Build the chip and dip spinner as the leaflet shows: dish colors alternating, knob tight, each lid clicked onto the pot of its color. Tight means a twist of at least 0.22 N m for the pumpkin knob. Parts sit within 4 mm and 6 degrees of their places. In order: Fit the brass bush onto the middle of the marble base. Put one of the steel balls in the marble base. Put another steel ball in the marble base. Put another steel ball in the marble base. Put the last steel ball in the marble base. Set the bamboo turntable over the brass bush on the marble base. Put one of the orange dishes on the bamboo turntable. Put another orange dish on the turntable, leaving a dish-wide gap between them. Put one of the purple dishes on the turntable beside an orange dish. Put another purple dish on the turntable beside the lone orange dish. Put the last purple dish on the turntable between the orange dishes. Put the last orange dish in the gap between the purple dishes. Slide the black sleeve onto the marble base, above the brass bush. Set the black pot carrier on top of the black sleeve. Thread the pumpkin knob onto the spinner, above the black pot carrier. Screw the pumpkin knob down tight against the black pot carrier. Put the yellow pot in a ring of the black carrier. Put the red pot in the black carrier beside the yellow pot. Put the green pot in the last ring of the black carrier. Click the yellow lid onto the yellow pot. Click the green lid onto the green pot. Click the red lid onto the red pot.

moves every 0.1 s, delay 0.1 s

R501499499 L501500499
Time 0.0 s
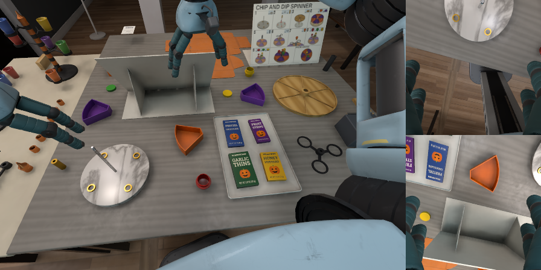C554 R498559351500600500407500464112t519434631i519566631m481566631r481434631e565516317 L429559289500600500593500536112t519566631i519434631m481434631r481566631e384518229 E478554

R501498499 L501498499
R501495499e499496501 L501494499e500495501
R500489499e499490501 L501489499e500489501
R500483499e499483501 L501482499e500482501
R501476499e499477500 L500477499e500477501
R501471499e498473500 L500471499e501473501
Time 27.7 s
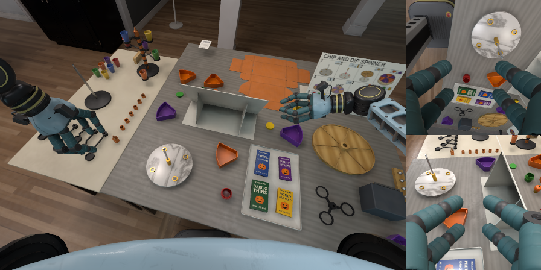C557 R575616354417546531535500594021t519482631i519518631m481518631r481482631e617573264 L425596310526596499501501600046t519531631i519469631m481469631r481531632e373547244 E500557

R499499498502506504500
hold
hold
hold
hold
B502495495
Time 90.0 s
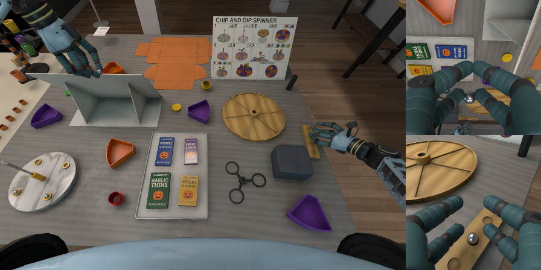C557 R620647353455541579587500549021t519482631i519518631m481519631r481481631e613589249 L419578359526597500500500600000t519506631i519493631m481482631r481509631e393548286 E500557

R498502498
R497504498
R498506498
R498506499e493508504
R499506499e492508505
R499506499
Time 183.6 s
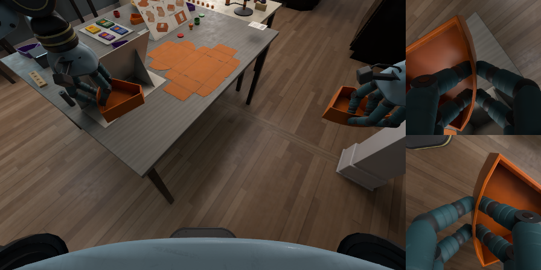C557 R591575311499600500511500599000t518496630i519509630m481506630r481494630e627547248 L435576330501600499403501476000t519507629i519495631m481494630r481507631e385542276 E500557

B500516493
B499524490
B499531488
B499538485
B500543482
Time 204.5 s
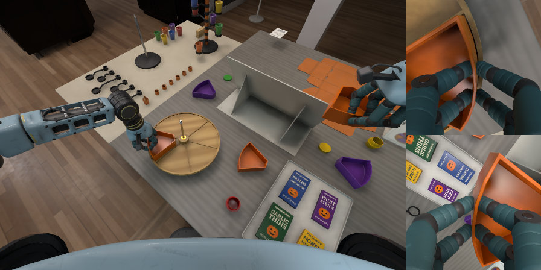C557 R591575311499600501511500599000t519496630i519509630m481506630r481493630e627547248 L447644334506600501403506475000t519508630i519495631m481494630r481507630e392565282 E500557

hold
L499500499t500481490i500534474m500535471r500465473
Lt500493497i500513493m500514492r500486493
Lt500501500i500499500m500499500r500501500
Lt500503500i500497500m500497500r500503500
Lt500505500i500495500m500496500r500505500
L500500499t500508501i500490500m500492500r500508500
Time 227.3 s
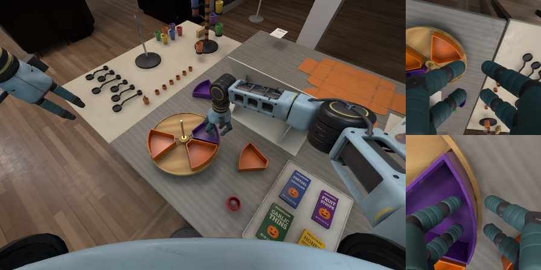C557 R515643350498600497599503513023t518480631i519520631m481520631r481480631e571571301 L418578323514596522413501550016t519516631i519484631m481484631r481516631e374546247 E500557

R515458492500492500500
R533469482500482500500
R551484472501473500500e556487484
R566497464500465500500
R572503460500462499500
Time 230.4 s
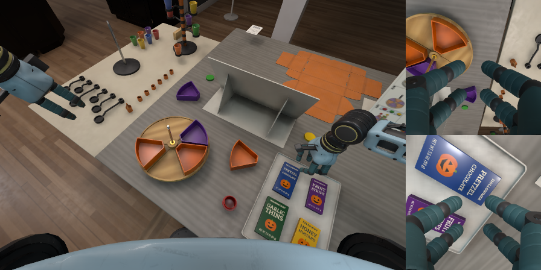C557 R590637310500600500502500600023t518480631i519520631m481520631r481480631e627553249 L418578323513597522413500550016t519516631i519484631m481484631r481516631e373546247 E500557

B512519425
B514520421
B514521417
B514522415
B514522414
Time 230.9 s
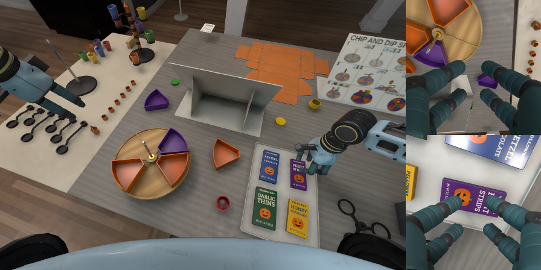C557 R591637310500600500502500600023t518480631i519520631m481520631r481480631e627553249 L418578323513597522413501550016t519516631i519484631m481484631r481516631e373546247 E500557

B515522414
B514521415
B514521418
B513520422
B512519427
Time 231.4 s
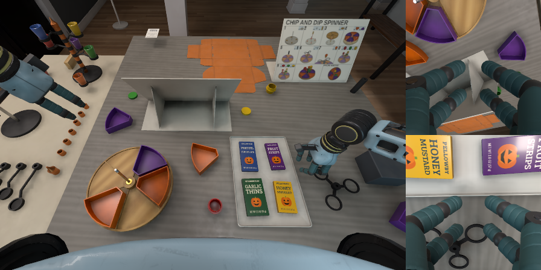C557 R591637310500600500502500600023t518480631i519520631m481520631r481480631e627553248 L418578323514597522413501550016t519516631i519484631m481484631r481516631e373546247 E500557

B511517433
B510516439
B509514447
B507512455
B506509465
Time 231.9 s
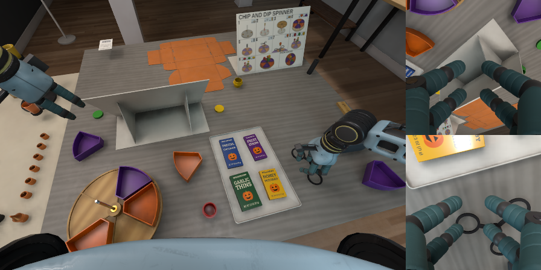C557 R591637310500600500502500600023t518480631i519520631m481520631r481480631e627553248 L418578323513597522413501550016t519516631i519484631m481484631r481516631e373546247 E500557

B504507474
B502504484
hold
hold
hold
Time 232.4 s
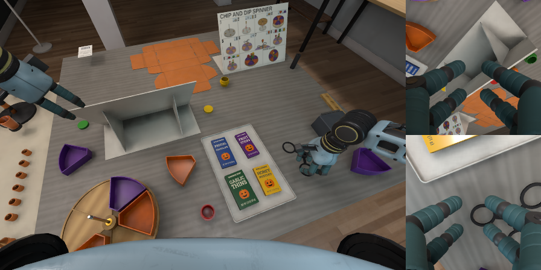C557 R591637309500600500502500600023t518480631i519520631m481520631r481480631e627553248 L418578323514597522413501550016t519516631i519484631m481484631r481516631e373546247 E500557

hold
hold
R516500499
R534501499
R556503499500501500500
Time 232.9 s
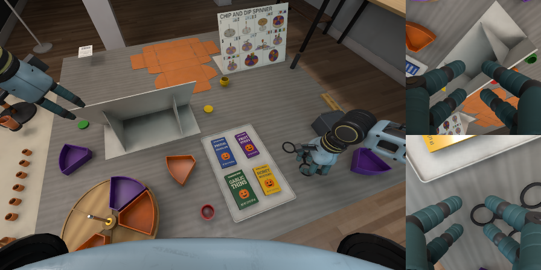C557 R591637310500600500502500600023t518480631i519520631m481520631r481480631e627553248 L418578323514597522413501550016t519516631i519484631m481484631r481516631e373546247 E500557

R569504499
R579504499
R583504499
R585504499501501499500
R586504499
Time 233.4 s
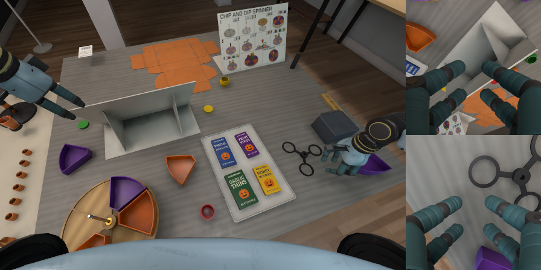C557 R617638310499600499503501600023t518480631i519520631m481520631r481480631e628550241 L418578323514596523413500550016t519516631i519484631m481484631r481516631e373546247 E500557

R586503499
R586503498500501499500
R583504499
R577506499
R557514499
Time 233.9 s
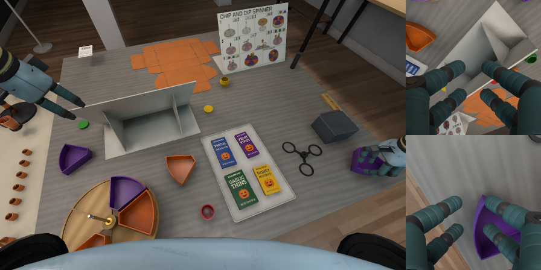C557 R651640309499600500504500600023t518480631i519520631m481520631r481480631e627552245 L418578323513596523413500550016t519516631i519484631m481484631r481516631e373546247 E500557

R535522499
R516520499
hold
hold
hold
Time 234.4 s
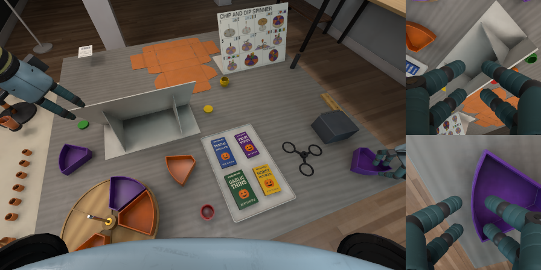C557 R667646309499600500504500600023t518480631i519520631m481520631r481480631e625558254 L418578323513597522413500550016t519516631i519484631m481484631r481516631e373546247 E500557

hold
hold
hold
hold
R497499500
hold
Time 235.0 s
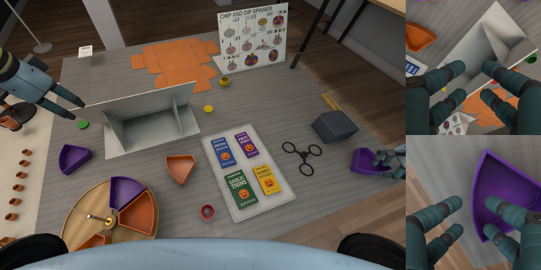C557 R667647309500600500504500600023t518480631i519520631m481520631r481480631e625558254 L418578323513597522413500550016t519516631i519484631m481484631r481516631e373546247 E500557

hold
hold
hold
R499509498501501500500
R498518497
R498525497e495509511
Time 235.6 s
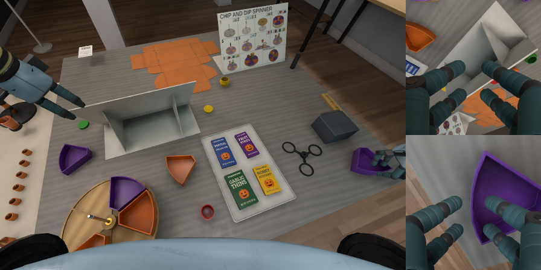C557 R666648309500600500505500600023t518480631i519520631m481520631r481480631e625558254 L418578323513597522413500550016t519516631i519484631m481484631r481516631e373546247 E500557

R499525498
R499518499500500499500
hold
hold
R500500499
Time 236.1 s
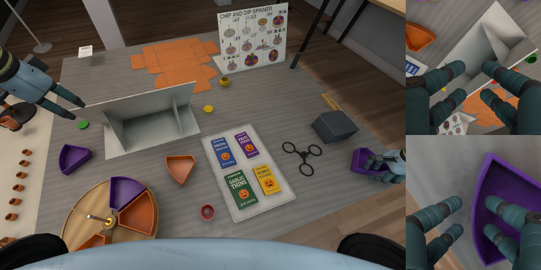C557 R666656309500600500505500600023t518480631i519520631m481520631r481480631e623562258 L418578323513597522413500550016t519516631i519484631m481484631r481516631e373546247 E500557

hold
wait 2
Rt500504500i500496500m500495500r500505500 Lt500504500i500496500m500496500r500504500
hold
Ri500496500m500495500
Rt500504500i500496500m500495500r500505500
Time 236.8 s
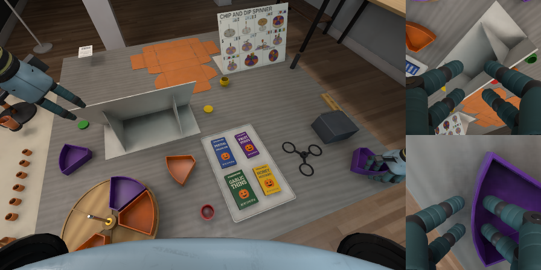C557 R666656309501600500505500600017t518484631i519517631m481516631r481483631e623562258 L418578323513597522413500550022t519519631i519481631m481481631r481519631e373546247 E500557

Ri500496500m500495500r500504500
Rt500504500i500496500m500495500r500504500
Rt500504500i500496500m500495500r500505500
Ri500496500m500495500
Rt500504500i500496500m500495500r500505500
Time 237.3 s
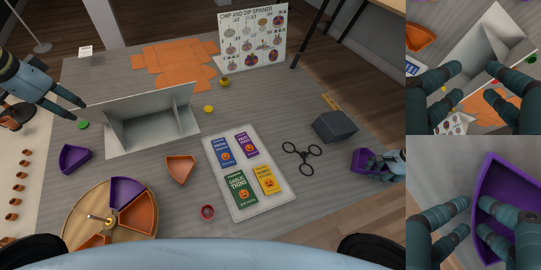C557 R666656309501600500505500600007t518489631i519512631m481510631r481489631e623562258 L418578323513597522413500550024t519520631i519480631m481480631r481520631e373546247 E500557

Rt500504500i500496500m500495499r500505500
Ri500496500m500500499r500500501
Rt500499500i500496500m500500499r500499500
Rt500505497i500491496m500489495r500510495
Rt500518490i500474484m500470482r500529482
Rt500528482i500462469m500459468r500541467
Rt500530479i500460464m500457462r500543461
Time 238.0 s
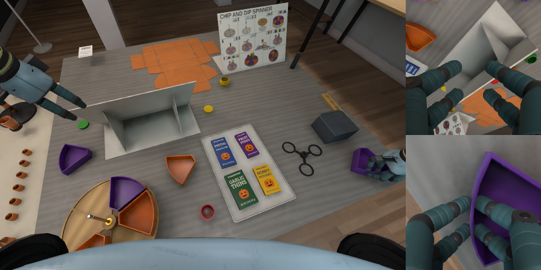C557 R666656309501600500505500600000t518492630i519507631m481507631r481492631e623562258 L418578323513597522413500550024t519520631i519480631m481480631r481520631e373546247 E500557

Rt500529480r500543462
Rr500542462
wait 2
R499492499 L492496499499497500500
R499479499 L478489499498492501500
R497463500 L460482500496484502500
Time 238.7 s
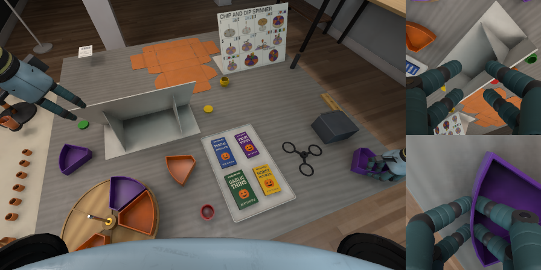C557 R666656309501600500505500600000t519493629i519506630m481506630r481493631e623562258 L418578323513597522413501550024t519520631i519480631m481480631r481520631e373546247 E500557

R492448502 L442477500494477503500
R480439506 L429478500492472503500
R465436512 L421483501490469503500
R453436518 L420497501490468502500
R446436520 L423516501490470502500
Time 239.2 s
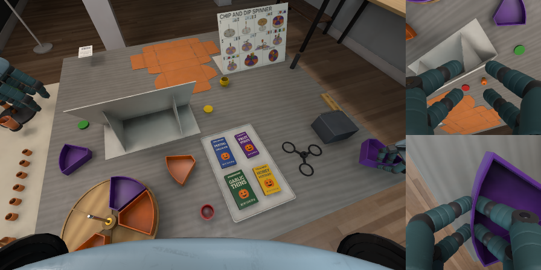C557 R661638311501600500505500600000t519493629i519506630m481506630r481493631e627553248 L396570324505598517403501522024t519520631i519480631m481480631r481520631e373545246 E500557

R444436521 L434538500492474502500
R443436521 L449558499494480501500
R442437521 L463572499496485501500
R443437521 L472579499497489501500
R442437521 L476582499497491501500
